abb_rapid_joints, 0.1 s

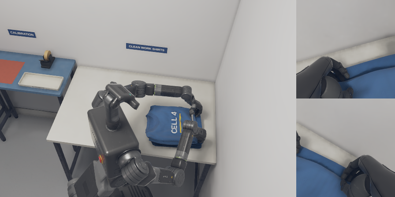R joints 41 2 -44 82 8 -86 76, 543 15 875, -2 33 -94, 89 -43 -17, 2, tips 17 44 120, 21 59 123, 4 63 124, -12 62 121, -27 64 110. L joints 61 26 -61 64 55 -62 24, 615 163 874, -18 -9 -98, -97 18 16, 24, tips 16 -29 123, 21 -67 125, 4 -69 125, -12 -66 122, -27 -68 109. Torso joints 349. Base. Camera -226 -778 2444, 30 58 -76, 91 -42 4
T_ROB_R: MoveAbsJ [41.2,2.4,-44.4,81.6,8.4,-86.3,76.2], vmax, fine, tool0;
T_ROB_R: g_MoveTo 2.2;
T_ROB_R: Set_thumb [17.0,43.6,119.7];
T_ROB_R: Set_index [20.7,58.8,123.3];
T_ROB_R: Set_middle [3.9,62.7,124.0];
T_ROB_R: Set_ring [-11.9,62.0,121.1];
T_ROB_R: Set_little [-27.5,64.3,109.6];
T_ROB_L: MoveAbsJ [61.0,26.1,-61.4,63.6,55.5,-62.4,24.2], vmax, fine, tool0;
T_ROB_L: g_MoveTo 24.2;
T_ROB_L: Set_thumb [15.7,-28.9,123.0];
T_ROB_L: Set_index [21.1,-67.4,125.3];
T_ROB_L: Set_middle [3.8,-68.8,125.0];
T_ROB_L: Set_ring [-12.4,-66.3,121.7];
T_ROB_L: Set_little [-27.3,-68.4,109.3];
Set_torso [349.2];
Set_base [0.0,0.0,0.0];

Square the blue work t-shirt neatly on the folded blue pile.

T_ROB_R: MoveAbsJ [40.9,2.2,-43.7,81.5,9.5,-86.5,76.1], vmax, fine, tool0;
T_ROB_R: g_MoveTo 0.6;
T_ROB_R: Set_thumb [16.3,44.6,118.8];
T_ROB_R: Set_index [20.3,56.5,122.7];
T_ROB_R: Set_middle [3.9,59.7,124.0];
T_ROB_R: Set_ring [-12.9,59.1,121.9];
T_ROB_R: Set_little [-27.5,60.3,109.6];
T_ROB_L: MoveAbsJ [61.1,26.1,-61.3,63.3,56.3,-63.4,23.9], vmax, fine, tool0;
T_ROB_L: g_MoveTo 0.0;
T_ROB_L: Set_thumb [17.7,-55.9,113.0];
T_ROB_L: Set_index [20.1,-52.4,120.3];
T_ROB_L: Set_middle [3.8,-60.8,122.0];
T_ROB_L: Set_ring [-12.4,-63.3,121.7];
T_ROB_L: Set_little [-27.3,-65.4,109.3];
